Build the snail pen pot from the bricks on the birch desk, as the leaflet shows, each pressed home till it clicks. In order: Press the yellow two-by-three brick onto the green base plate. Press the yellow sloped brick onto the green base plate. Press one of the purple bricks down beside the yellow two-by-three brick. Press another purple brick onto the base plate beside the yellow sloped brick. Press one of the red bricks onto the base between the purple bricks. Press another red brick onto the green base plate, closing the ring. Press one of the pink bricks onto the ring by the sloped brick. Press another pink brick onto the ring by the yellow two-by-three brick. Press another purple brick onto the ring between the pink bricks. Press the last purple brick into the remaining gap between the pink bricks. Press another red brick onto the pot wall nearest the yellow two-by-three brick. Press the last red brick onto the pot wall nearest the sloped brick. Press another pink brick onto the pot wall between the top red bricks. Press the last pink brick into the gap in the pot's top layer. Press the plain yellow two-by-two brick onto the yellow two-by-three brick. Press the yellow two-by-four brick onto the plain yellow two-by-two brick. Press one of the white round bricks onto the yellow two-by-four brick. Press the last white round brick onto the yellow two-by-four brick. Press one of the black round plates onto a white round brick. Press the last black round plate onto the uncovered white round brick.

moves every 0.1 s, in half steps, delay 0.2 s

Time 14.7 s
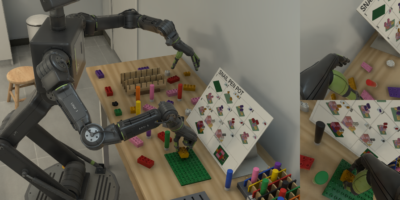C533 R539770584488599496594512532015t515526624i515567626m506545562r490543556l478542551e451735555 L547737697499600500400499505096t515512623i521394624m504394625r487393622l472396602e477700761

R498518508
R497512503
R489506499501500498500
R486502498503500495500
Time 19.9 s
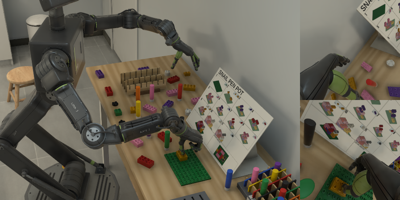C533 R546772583499600500594501533027t515517624i515576626m506544574r490540566l479539559e453736557 L547737698499600500400499505096t515512623i521394624m504394625r487393622l472396602e477701760

R496478500t500499500
hold
hold
Rt500499500
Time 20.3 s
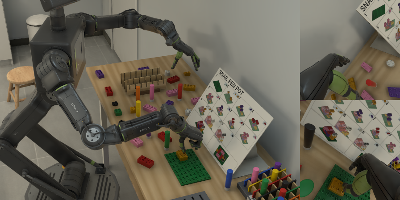C533 R546769583500600500594500533025t515520624i515576626m506544574r490540566l479539559e452735556 L547737697499600500400499505096t515512623i521394624m504394625r487393622l472396602e477701761

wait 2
Lm500501500
Li498500500m500515500r500508501l500501501
Li496500500m500547485r500538496l502520507
Li495500500m501555465r502563471l505552498
Lm502541453r502553450l507562471
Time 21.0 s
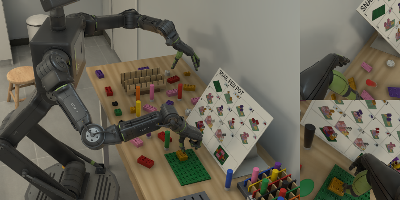C533 R546769583500600500594500533026t515519624i515576626m506544574r490540566l479539559e452735556 L547737697499600500400499505096t515512623i521394624m504398625r488395622l472396602e477700761

Li498500500m502517465r502526452l505541452
hold
Lm501501495r501500492l500499483
Lr501499497
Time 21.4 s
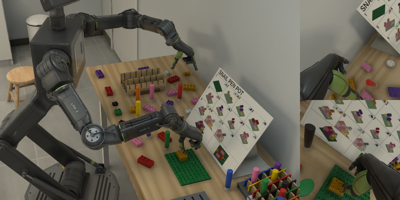C533 R546769583500600500594500533026t515519624i515576626m506544574r490540566l479539559e452735556 L547737697499600500400499505071t515512623i516396624m506455580r490460576l479462578e477700761

R498486504 L491502511t500489501i500511501m500500499l501499498
R496468509 L480510530500496500500r500500499
R489450524 L468518556500494500500t500486501i500513501l500500499
R482440544 L460526576500492500500t500488500i500513500
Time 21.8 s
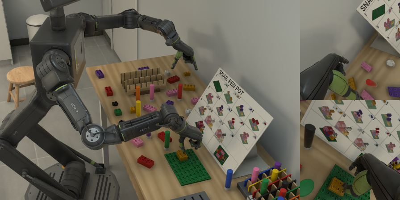C533 R546768583500600500594500533026t515519624i515576626m506544574r490540566l479539559e452735556 L547737698499600500400499505068t515510624i515398625m507456575r490460567l479461561e476701761

R475438559 L461532590500490500500t500487500i500513500
R474438567 L469534596500490500500t500487500i500512500
R474440567 L484536596500490500500t500496500i500504500
R474440565 L498538596500488500500t501483498i501516498m500500498r500500498l500500498
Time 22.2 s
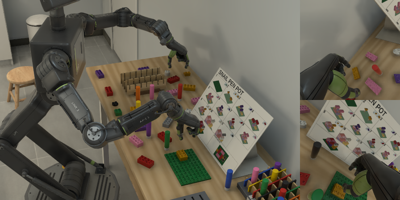C533 R543756592501600500594500533026t515519624i515576626m506544574r490540566l479539559e454733556 L539743714499600500400499499041t515492624i515416625m506456574r490460566l479461560e465703773

R475446559 L512538594500488500500t500498500i500502500m499500500r499500500l501500500e461496526
R478450554 L526538591501488498500t500501500i499500500m500500501
R480458544 L540536586501490498500t499504501m500500501r500500501l500500501
R485468533 L548536582500490500500
